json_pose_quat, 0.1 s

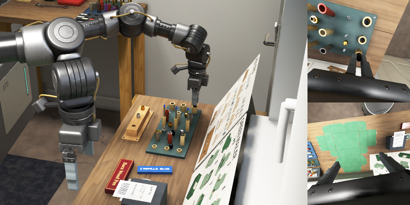R 459 -425 383, 0 0 -100, 0 100 0, 110. L 652 452 62, 0 0 -100, 12 99 0, 13. Base. Camera 726 -1231 1022, -12 86 -50, 99 14 1
{"right": {"position": [0.459, -0.425, 0.383], "rotation": [0.001, 0.000, 1.000, -0.001], "gripper": 0.110}, "left": {"position": [0.652, 0.452, 0.062], "rotation": [0.000, -0.061, -0.998, 0.001], "gripper": 0.013}, "base": [0.000, 0.000, 0.000]}

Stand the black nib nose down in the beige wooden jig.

{"right": {"position": [0.458, -0.425, 0.383]}, "left": {"position": [0.648, 0.449, 0.100], "gripper": 0.000}}
